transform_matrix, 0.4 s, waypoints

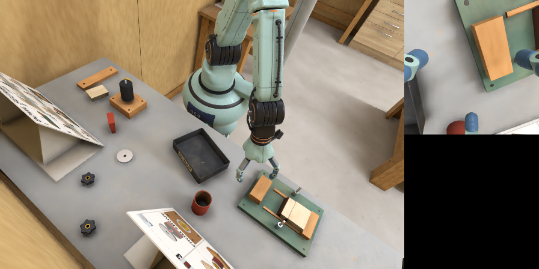R 279 325 959, 1 22 -98, 81 58 13, 103, tips 0 -60 146, 51 30 147, -52 30 146. Base. Camera 757 289 1609, -59 -22 -77, -51 85 16
matrix: -0.593 0.805 0.006 0.279 0.787 0.578 0.217 0.325 0.171 0.133 -0.976 0.959; gripper: 0.103; thumb: 0.000 -0.060 0.146; index: 0.051 0.030 0.147; middle: -0.052 0.030 0.146
base: 0.000 0.000 0.000

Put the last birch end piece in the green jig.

matrix: -0.711 0.702 -0.030 0.270 0.696 0.710 0.108 0.173 0.097 0.056 -0.994 0.976; thumb: 0.000 -0.060 0.147; middle: -0.052 0.030 0.147
